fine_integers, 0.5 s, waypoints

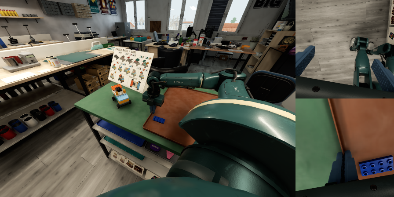R 381 -379 878, 0 0 -100, -94 -33 0, 3. L 272 332 1022, 1 0 -100, 1 -100 0, 110. Base. Head -44 37. Camera 92 -60 1298, 57 -55 -60, -69 -72 0
38093,-37909,87811,25614,-18185,49,278,27178,33158,102223,31369,132,142,11000,0,0,0,-7661,6491

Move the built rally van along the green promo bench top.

36786,-39441,87911,25547,-18165,58,0,27150,33149,102238,31374,132,150,11000,-2,7,1,-7651,6491
